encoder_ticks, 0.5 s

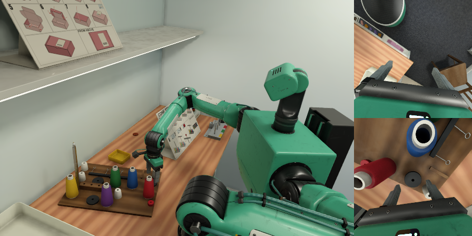R joints 87 53 -105 115 -99 75 33, 508 -245 60, 0 0 -100, 50 -86 0, 71. L joints 3 116 11 109 119 -94 22, 433 489 385, 0 0 -100, 0 100 0, 110. Torso joints 582. Base. Camera 515 779 881, -9 -90 -43, -99 6 8
3043,2649,856,3355,924,2905,2427,71,2083,3369,2169,3288,3403,984,2295,110,582,0,0,2048

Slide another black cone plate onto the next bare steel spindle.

3034,2650,861,3354,918,2904,2427,71,2082,3370,2170,3286,3405,983,2294,110,580,0,0,2048
